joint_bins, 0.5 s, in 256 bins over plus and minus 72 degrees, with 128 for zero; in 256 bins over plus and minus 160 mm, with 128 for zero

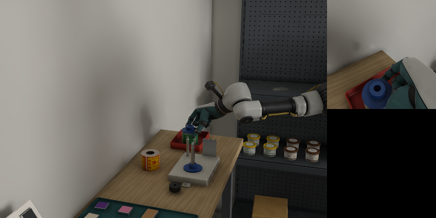R joints 1 43 88 2 -56 109, 484 -576 54, 60 6 -80, 9 -100 0, 35, tips 16 13 124, 15 80 125, 7 45 62, -11 43 56, -22 42 51. Torso joints 418. Base. Camera 861 738 589, -20 -93 -31, -98 21 -2

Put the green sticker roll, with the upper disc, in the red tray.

122 138 135 138 130 128 134 127 112 129 128 144 129 128 128 132 129 125 130 128 126 130 128 128 128 128
